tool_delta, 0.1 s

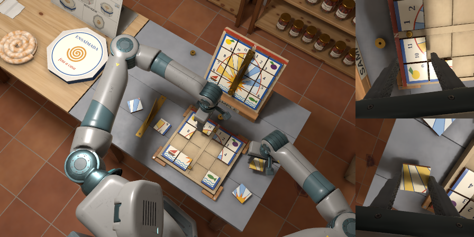R 336 1351 359, 0 100 1, -96 0 27, 57. L 123 1337 530, 1 100 0, -53 0 -85, 68. Base. Camera 1407, 1 93 38, 100 -1 0

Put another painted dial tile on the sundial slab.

R489561475500501509490 L435502479500500480500 B500500500
